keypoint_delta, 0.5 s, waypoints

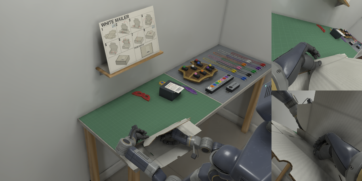R 167 1173 1149, -74 61 28, -57 -79 22, 4, tips 16 41 122, 24 60 125, 6 60 125, -10 40 66, -22 39 60. L 61 1141 1160, 79 48 37, 47 -10 -88, 13, tips 17 -32 125, 23 -59 126, 6 -59 125, -10 -40 66, -22 -39 60. Base. Camera 1952, 0 58 81, 100 -1 0

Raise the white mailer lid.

R497518499503503499507511498t501504499i499492498m500493497r500500497l501500497 L512508490503505484500505497t495508501i500500500m500500500r500500500l500500500 B500500500
